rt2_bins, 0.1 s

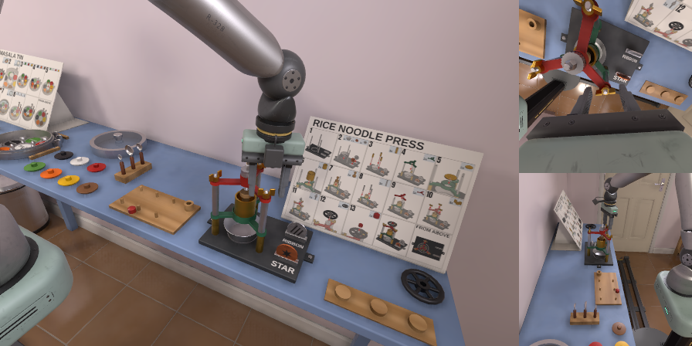R 374 -378 191, 0 0 -100, 44 -90 0, 50. Base. Camera -41 -518 490, 80 31 -51, 41 -91 9

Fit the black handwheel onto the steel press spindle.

0 128 128 138 128 128 128 140 128 128 128
